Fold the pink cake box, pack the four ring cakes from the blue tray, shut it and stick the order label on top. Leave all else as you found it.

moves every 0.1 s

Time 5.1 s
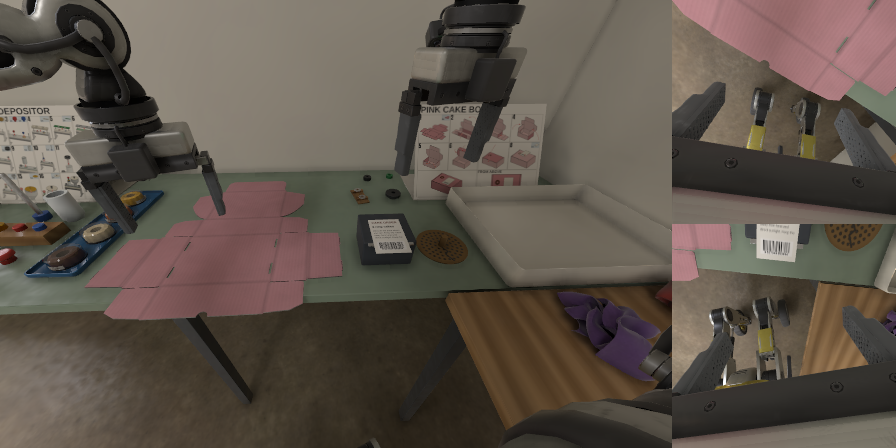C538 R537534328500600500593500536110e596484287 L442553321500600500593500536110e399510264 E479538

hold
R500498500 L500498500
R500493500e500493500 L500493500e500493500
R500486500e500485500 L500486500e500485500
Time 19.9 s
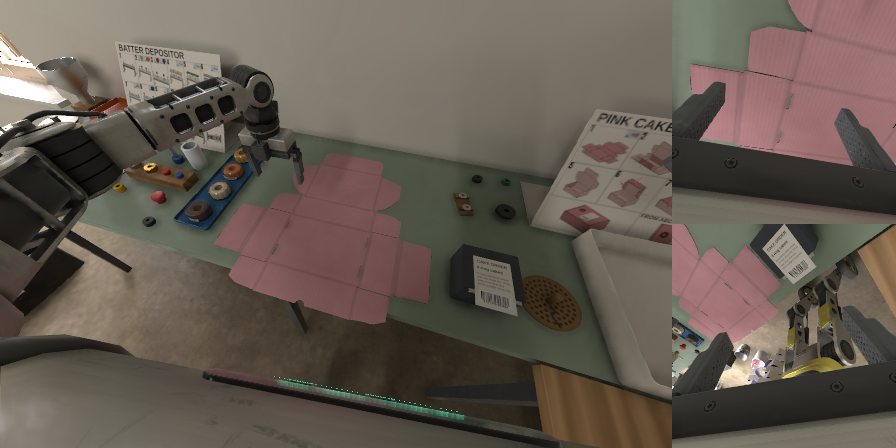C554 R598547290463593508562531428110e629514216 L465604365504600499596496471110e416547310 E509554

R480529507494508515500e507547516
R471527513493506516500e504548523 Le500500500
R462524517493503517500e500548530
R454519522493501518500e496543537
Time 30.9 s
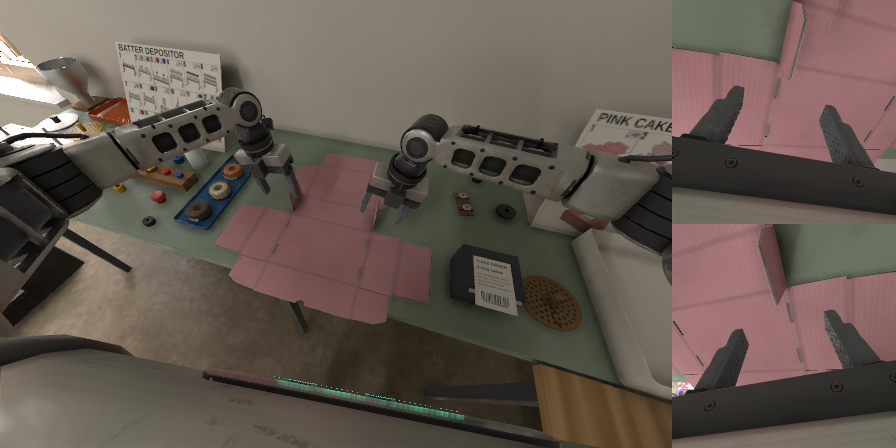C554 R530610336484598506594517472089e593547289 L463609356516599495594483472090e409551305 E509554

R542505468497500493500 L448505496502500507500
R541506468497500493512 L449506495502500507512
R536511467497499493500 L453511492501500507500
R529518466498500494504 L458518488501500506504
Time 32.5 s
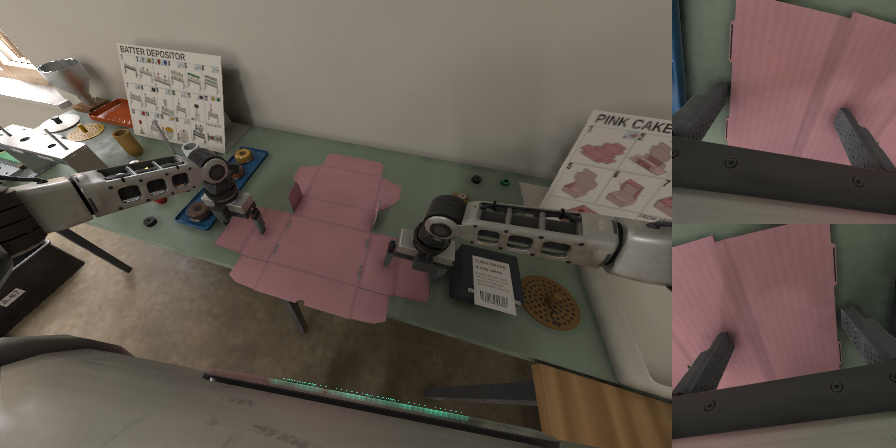C553 R547634314498600501596503471107e605555277 L436634347503600500596497472105e395555292 E509554

hold
hold
hold
hold
hold
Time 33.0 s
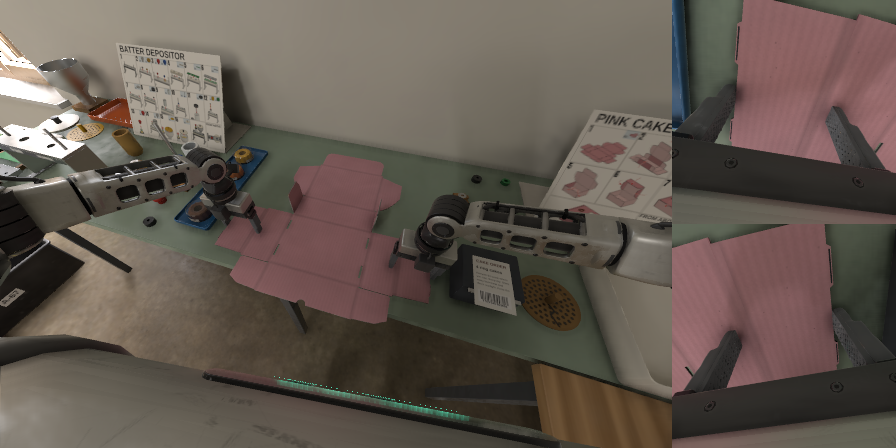C553 R548634314497600501596503471091e606555276 L435634347503600500596497472090e395555292 E509554

R495507500
R494507500500499501506 L504506498499501500500
R493505501499499498500e493500507 L505505498499501502500
R493502501497499492500e484499516 L505502497501501508500
R492499501495499486500e474499524 L506499497503501515495
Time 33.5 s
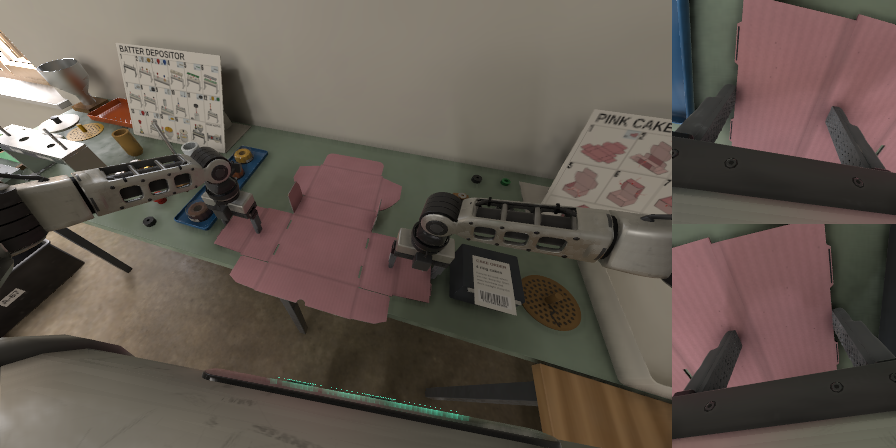C553 R548633314505600499595494471091e604554278 L435633347494600502596506472090e396555293 E509554

R492498501494499483500 L507497497504501518500
R491497502494499482490 L507497497504501518500
R490497502494499482500 L508497496504501517500
R489498502495499483492 L509498496504501517490
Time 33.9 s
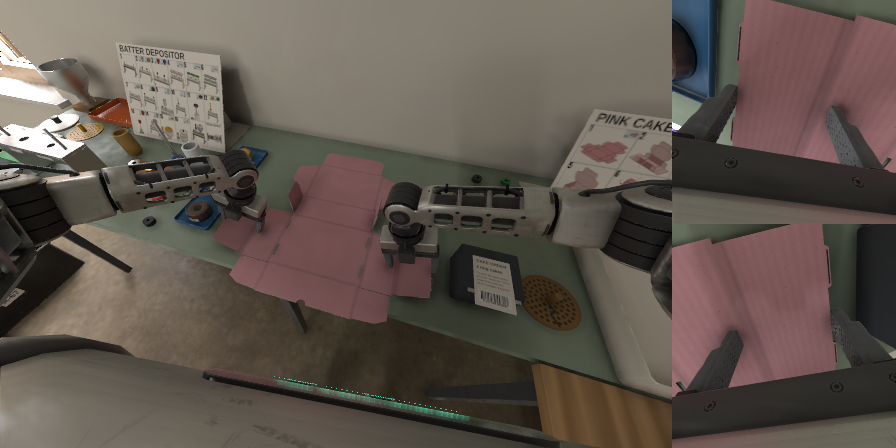C553 R547629314533594490590465472087e591553288 L436629347466594510590535474083e401555297 E509554

R488499502495499484500 L509499496504501517500e520504514
R488499502495500486500 L513498496503501514500
R489498502497500492500 L511497496501501508500
R492496501500499499519 L509495497499501501523
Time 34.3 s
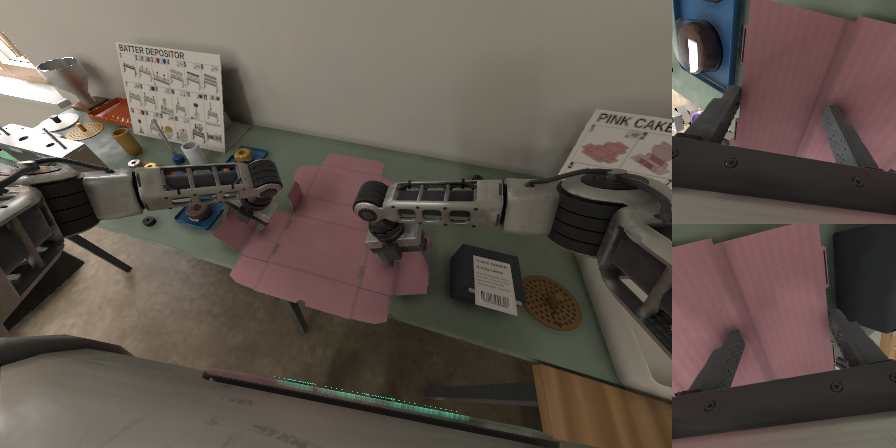C554 R546626314552584484580446475092e578553294 L437626346449584515581553476082e408556302 E509554

R496497500501499505500 L504496498498501495500
R499501499502500508500 L499499500498500493500
R504501499 L495500501498500495500
R503500499501500502500 L498499501
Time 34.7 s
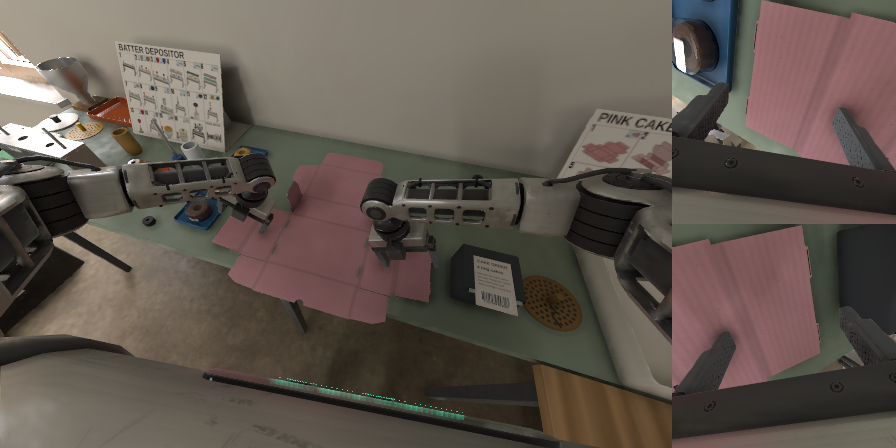C554 R546625314545588487584453474104e582552292 L437625346455588513584547474104e405555300 E509554

R500500500
hold
hold
hold
R504504498502500507500 L494504501498500493500
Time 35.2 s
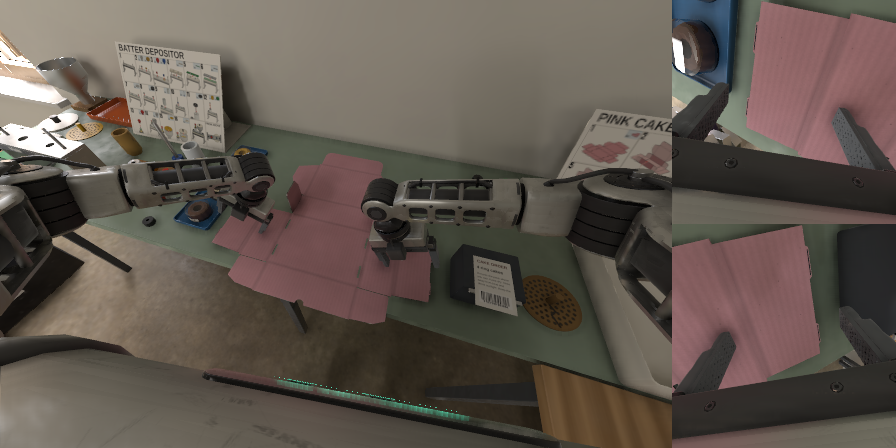C554 R546626314544589487585454475104e583552292 L437625346456589513585546474104e405555300 E509554

R507508497504500515500 L489508503496500485500
R505509498505500518500e535498482 L492510502495500482500
R500509500505500518500 L499510500495500482500
R499510500505500518500 L501510499495500483500
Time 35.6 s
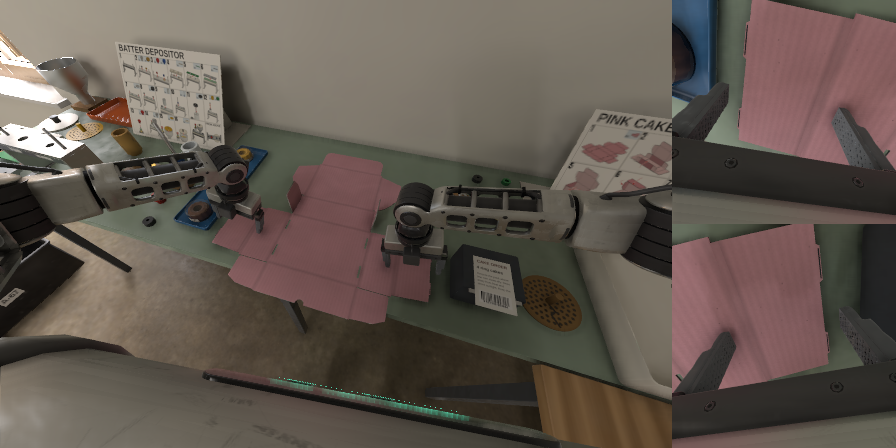C554 R547629313519598494594480472104e596552285 L435630347480598506594520472104e398554295 E509554

R499510500505500518500 L501509499495500483500
R499509500505500517500 L501508500495500482500
R499507500505500516500 L501507500495500483500
R496502502504500513500 L504502499496500487500
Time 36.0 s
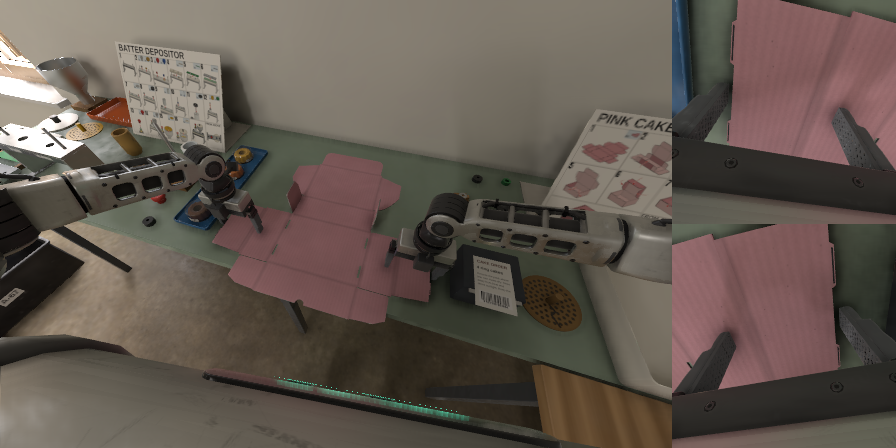C554 R547633313495600501596505471104e606554276 L435633347505600498596495471104e395554291 E509554

R492497503503500509500 L508497498498500492500
R491487502501500505500 L508487498499500496500
R492477501500500503495 L508477497499500497495
R490469503501500503500e502487504 L511469496499500497500
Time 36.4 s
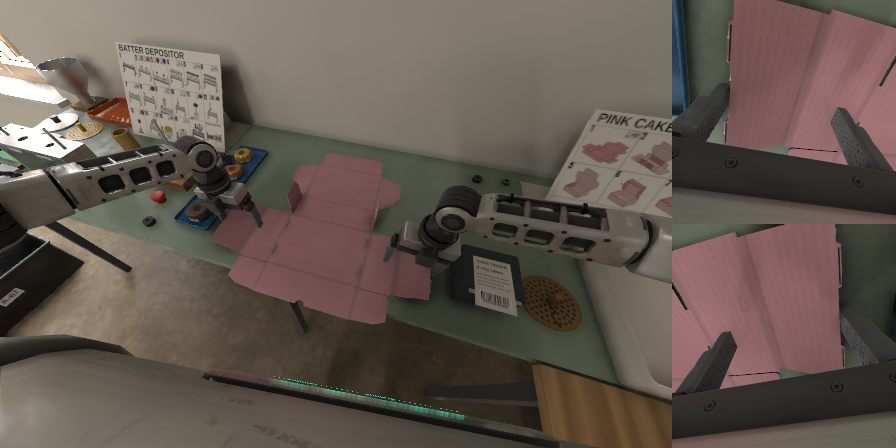C554 R544626314488599503595512471101e609552274 L438625346511599497595488472101e393552290 E509554

R487465504501500503488e501484506 L514467496499500497489
R486465504501500504500 L514466496499500496500
R484465505501500505484 L516466495498500495484
R481467506501500505500 L520466494498501495500
